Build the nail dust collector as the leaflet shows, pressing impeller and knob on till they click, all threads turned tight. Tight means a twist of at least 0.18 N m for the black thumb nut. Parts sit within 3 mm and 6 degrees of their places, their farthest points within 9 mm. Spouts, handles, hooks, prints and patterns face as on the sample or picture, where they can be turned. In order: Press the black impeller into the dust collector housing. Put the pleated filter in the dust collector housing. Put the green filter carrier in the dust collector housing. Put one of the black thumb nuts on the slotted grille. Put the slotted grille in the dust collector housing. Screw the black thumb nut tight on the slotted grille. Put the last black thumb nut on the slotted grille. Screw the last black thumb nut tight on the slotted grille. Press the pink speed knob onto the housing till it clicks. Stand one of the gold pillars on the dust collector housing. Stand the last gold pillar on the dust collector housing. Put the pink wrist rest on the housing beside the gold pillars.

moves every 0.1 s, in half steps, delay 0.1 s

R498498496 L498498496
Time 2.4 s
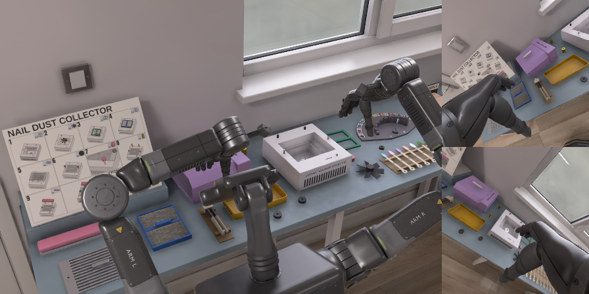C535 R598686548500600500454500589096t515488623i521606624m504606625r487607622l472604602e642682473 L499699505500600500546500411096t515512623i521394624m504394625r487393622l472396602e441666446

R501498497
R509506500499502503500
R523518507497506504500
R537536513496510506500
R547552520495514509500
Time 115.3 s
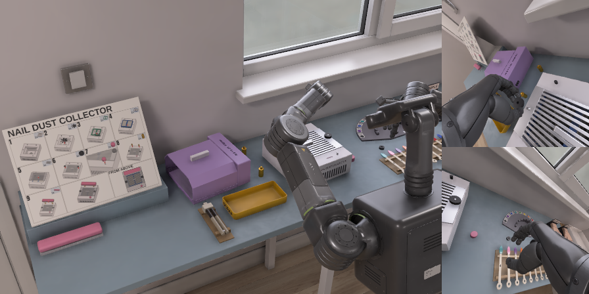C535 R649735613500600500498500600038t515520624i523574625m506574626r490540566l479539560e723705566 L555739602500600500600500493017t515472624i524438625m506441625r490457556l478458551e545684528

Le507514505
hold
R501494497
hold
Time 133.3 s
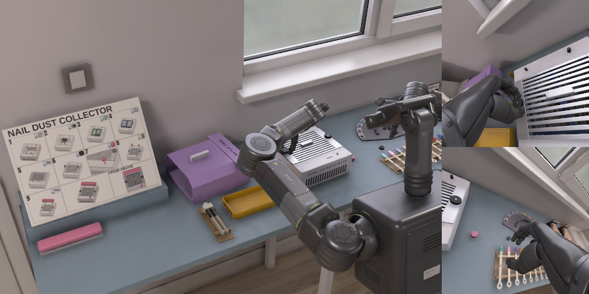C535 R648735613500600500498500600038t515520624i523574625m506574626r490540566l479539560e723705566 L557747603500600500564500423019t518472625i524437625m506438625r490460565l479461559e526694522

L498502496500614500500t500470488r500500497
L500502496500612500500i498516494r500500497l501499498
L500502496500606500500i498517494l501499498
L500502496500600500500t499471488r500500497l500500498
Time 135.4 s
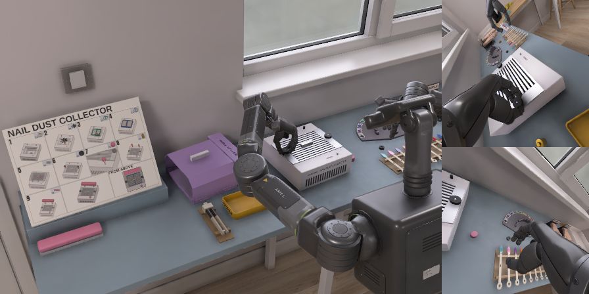C535 R648735613500600500498500600038t515520624i523574625m506574626r490540566l479539560e723705566 L557747603500600500406500465015t518470624i524438625m504440625r490457556l478458551e523712523

L500502496499546503500
L500502496500532500500
Lt494472489
hold
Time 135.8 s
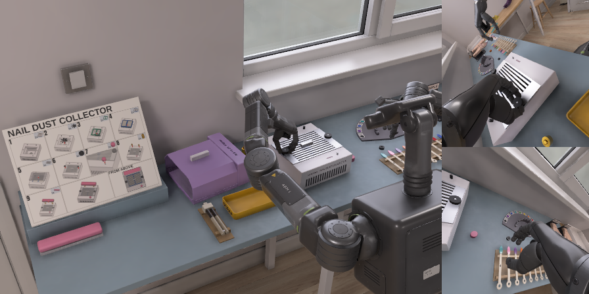C535 R648735613500600500498500600038t515520624i523574625m506574626r490540566l479539560e723705566 L557747603500600500401500485015t518470624i524438625m504441624r490457556l478458551e531710528

hold
L499498494t495477492i498513496m501509496
L499494494t497491498i499505499m501503499
Lt500501500i500499500m500499500
hold
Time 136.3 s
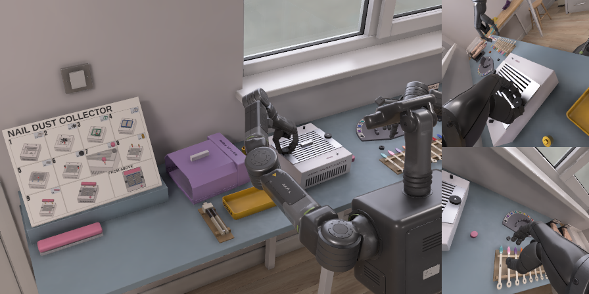C535 R648735613500600500498500600038t515520624i523574625m506574626r490540566l479539560e723705566 L557747603500600500401500485016t518470624i525437626m504440625r490457556l478458551e532710528

Lt499502499i500499499m500499499
Lt499502500i500499500m500498500
Lt499505500i500496500m500494500r500500501l500500501
Lt498508500i499491500m501488500r500500503l501502503
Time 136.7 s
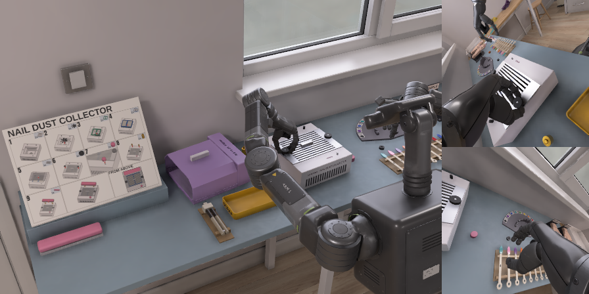C535 R648735613500600500498500600038t515520624i523574625m506574626r490540566l479539560e723705566 L557746603500600500401500486021t518472624i525435625m504438625r490457556l478458551e532710528

L500496496i499492500m501487500r500501503l500501503
Lt498504500i499495500m502492500r500502506l501502505
Lm502499500r500501504l500500503
L499498498500484500500m501502500r500500504l500500503
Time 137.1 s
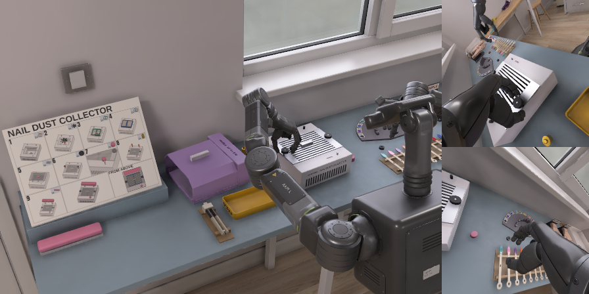C535 R648735613500600500498500600038t515520624i523574625m506574626r490540566l479539560e723705566 L557746603500600500401500486039t516480624i524427626m505425625r490459560l478460555e532710528

L499498498501456502500r500500502l500500502
L498498496500432500500r500500502e422512449
L497498495500416500500r500500502
L500496496502406499500r500500502l501500501
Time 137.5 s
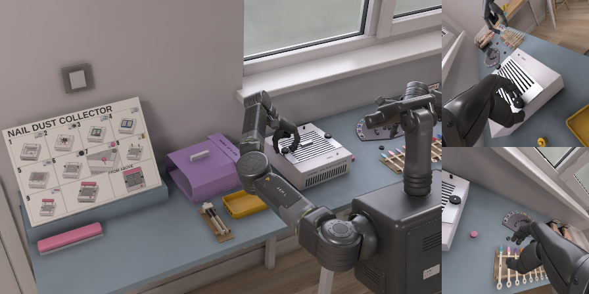C535 R648735613500600500498500600038t515520624i523574625m506574626r490540566l479539560e723705566 L557746603499600500407499463038t516480624i524427626m506427625r490459564l478460558e523712522

L501498497502400499500t499500500
L503498496502398499500r500501501e465466464
L501496497499400498500
L501496497499398498500l500501501e502480499
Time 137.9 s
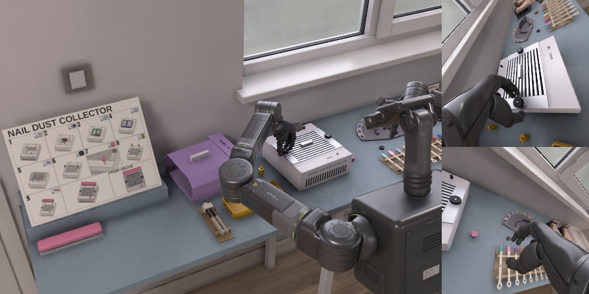C535 R648735613500600500498500600038t515520624i523574625m506574626r490540566l479539560e723705566 L556746603499600499448499415038t515480624i524427626m506427625r490459566l479460559e512709513

L501498497500394500500e518508518
L499498498502414499500
L500496500502452499500
hold
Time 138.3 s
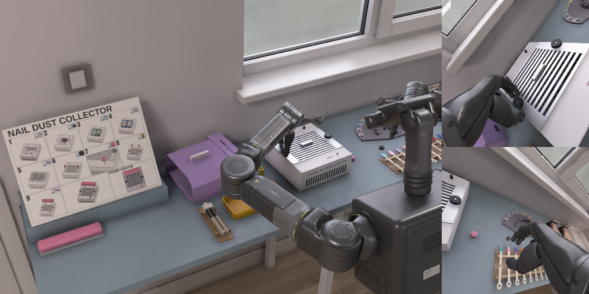C535 R648735613500600500498500600038t515520624i523574625m506574626r490540566l479539560e723705566 L557746603500600499510499401038t515480624i524427626m506427625r490460566l479461560e513707514

hold
hold
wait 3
L501500497
hold
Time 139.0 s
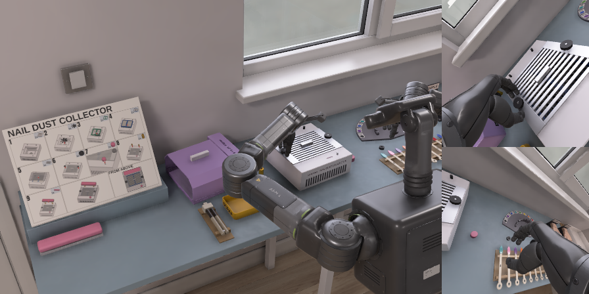C535 R648735613500600500498500600038t515520624i523574625m506574626r490540566l479539560e723705566 L557746603500600499517499401038t515480624i524427626m506427625r490460566l479461560e514706515

hold
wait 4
L498496496t500496500i500506500m500505500
L496496497
Lt500496500i500506500m500505500
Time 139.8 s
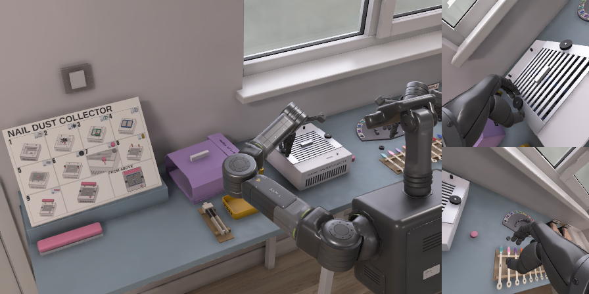C535 R648735613500600500498500600038t515520624i523574625m506574626r490540566l479539560e723705566 L557746603500600499517499401034t515478624i524429626m506429625r490460566l479461560e514707515

Lt500496500i500506500m500505500
Li500506500m500505500
Lt500497500i500506500m500505500
Lt500497500i500501499m500505500
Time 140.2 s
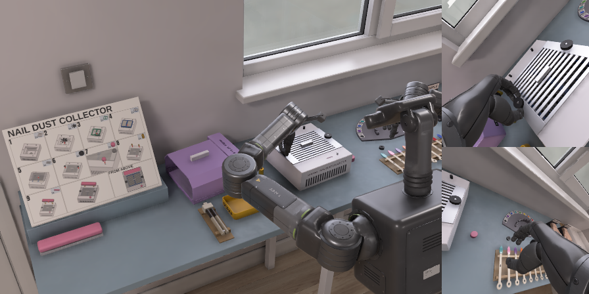C535 R648735613500600500498500600038t515520624i523574625m506574626r490540566l479539560e723705566 L557746603500600499517499401024t515474624i524436626m506435625r490460566l479461560e514706515

L500500496t500496500i500500499m500502500
L500504496t500499500m500500499
L500506496500516500500t501491498i499508499m500505498r500500499l500499499
L499504498500548500500t502482494i498514496m500511495r500500497l501500497
L498502496500578500500t503472489i497518494m499515493
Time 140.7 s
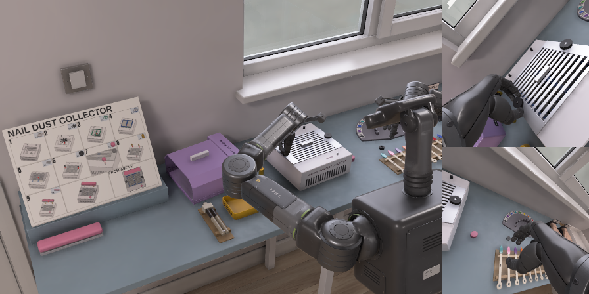C535 R648735613500600500498500600038t515520624i523574625m506574626r490540566l479539560e723705566 L557747603500600499514499401021t515472624i524436625m506436625r490460566l479461560e514707514

L500502496499592498500t501472489m499514494r500500497l501499497
L500502496499580498500i498517494r500500497l501499497
L501502497502548499500t495473489i498519493
L502502495500520500500t492473489r500500497l500500498
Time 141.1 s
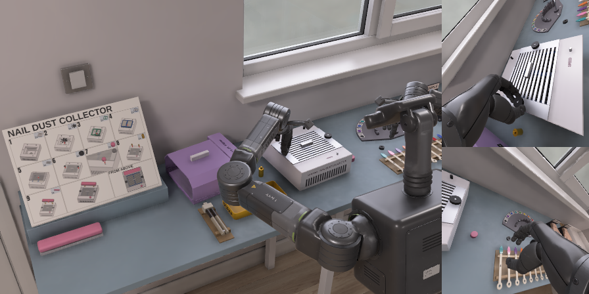C535 R648735613500600500498500600038t515520624i523574625m506574626r490540566l479539560e723705566 L556747603500600499464499407016t523470624i523437625m505441624r490460562l479460556e511712513

L502502495500506500500t491472489m501509496r500500497l500500498
hold
L502502495500506500500t490472489r500499497l500499498
L502502495498534501500
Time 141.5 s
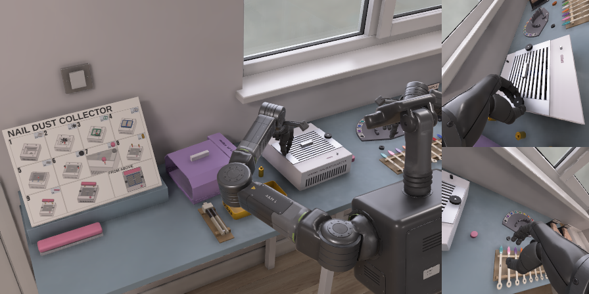C535 R648735613500600500498500600038t515520624i523574625m506574626r490540566l479539560e723705566 L556747603500600500457500410016t522470624i523437626m505441624r490460559l479460553e512713513

L504502494498562501500t490472489
L505502493500558500500t497474489i498518494r500499499l500499499
L505502493500534500500m500507497
hold
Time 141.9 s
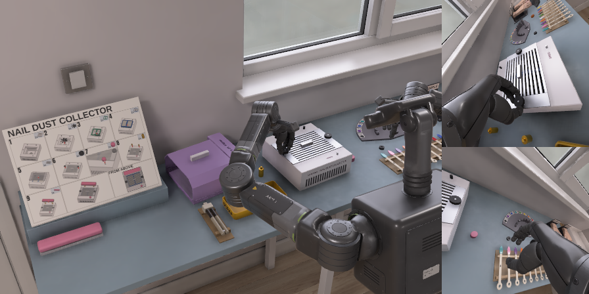C535 R648735613500600500498500600038t515520624i523574625m506574626r490540566l479539560e723705566 L556747604500600500434500425015t515469624i523436626m506442624r490459557l478459552e514715515

Lt497474489i498520493r499499499
hold
L505502493498518501500
L505502491498552501500
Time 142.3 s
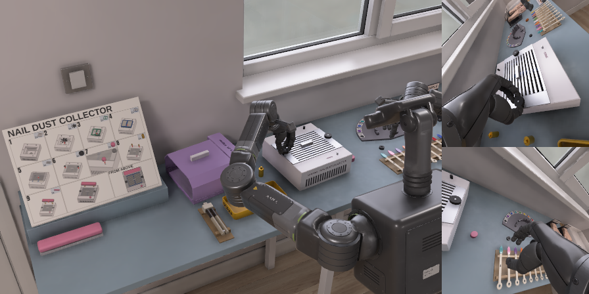C535 R648735613500600500498500600038t515520624i523574625m506574626r490540566l479539560e723705566 L556747604500600501431500427015t515469623i524435626m506442624r490458556l478458551e514715515

L505502491497566499500e545496538
L505502491497548499500i497519493r500499500
L505502491t500476490i497522492m500504497
Lt505479492i497518494m500501499
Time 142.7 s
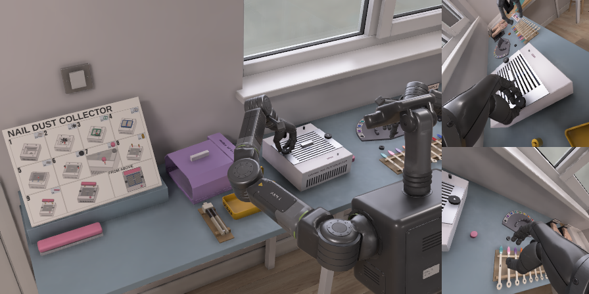C535 R648735613500600500499500600038t515520624i523574625m506574626r490540566l479539560e723705566 L556747604501600500413501451009t509465622i524436626m506447622r490458556l478458551e520714520

Lt511483494i497518494m500508497
Li496516495
L494496492t509494498i498509497m499505498r500500501l500500501
L492492493t506510503i500495500m500494500r500503503
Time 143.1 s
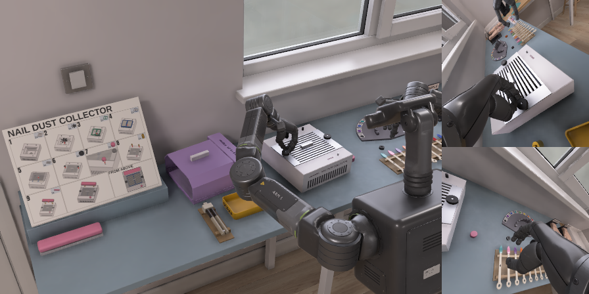C535 R649735613500600500499500600038t515520624i523574625m506574626r490540566l479539560e723705566 L558747604501600500411500454000t510453618i523445624m507444623r490457556l478458551e521714521

L493492495t505524506i501484501m500485502r500503506l501503505
Lt504527506i501482501m500483502r500502508l501502507
Lt504530506
Lt505525502l500500504
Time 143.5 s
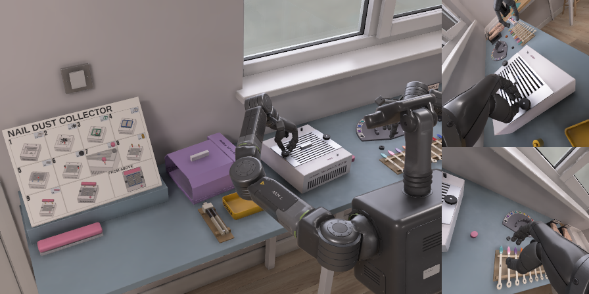C535 R648735613500600500498500600038t515520624i523574625m506574626r490540566l479539560e723705566 L557746603500600499411500454018t512465622i524432625m507432625r490460562l479461556e521714521

Lt502509500m500499500r500500502
Lt499498500
Lt498493500
Lt499494500
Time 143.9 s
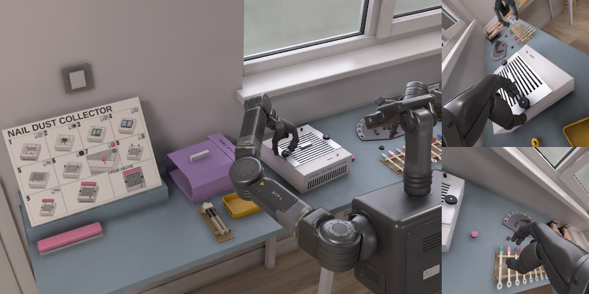C535 R648735613500600500498500600038t515520624i523574625m506574626r490540566l479539560e723705566 L556746603500600499411500454044t516486624i524426625m506427625r490460566l478461560e521714521

hold
R494498505500498500500t500499500i500501500m500501500 L501490497t500499500
R484500521500496500500 L501474497t500494499i500503500m500503499r500500499l501500499
R467502542500492500500 L497456499500496500500t500499500i500501500m500501500r500499500l501500500
